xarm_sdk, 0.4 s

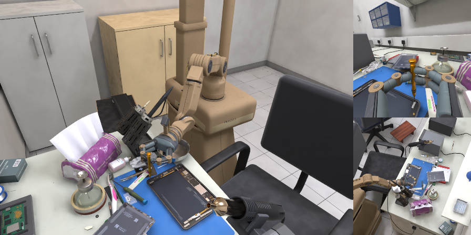R 404 -476 844, 55 -83 1, -83 -55 -1, 2, tips 0 -7 107, 10 9 110, -10 9 110. Camera 892 -659 1337, -73 40 -55, 49 87 0
arm.set_servo_cartesian([404.2, -475.8, 843.5, -31.8, -89.2, 155.2])
arm.set_gripper_position(19)
arm.move_thumb(0.0, -7.3, 106.8)
arm.move_index(9.7, 9.4, 110.1)
arm.move_middle(-9.7, 9.3, 110.5)

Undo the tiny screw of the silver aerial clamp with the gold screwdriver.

arm.set_servo_cartesian([404.4, -475.6, 842.8, -4.1, -89.1, 134.3])
arm.set_gripper_position(0)
arm.move_thumb(0.0, 8.1, 89.5)
arm.move_index(9.7, -1.7, 104.7)
arm.move_middle(-9.7, -3.6, 103.5)
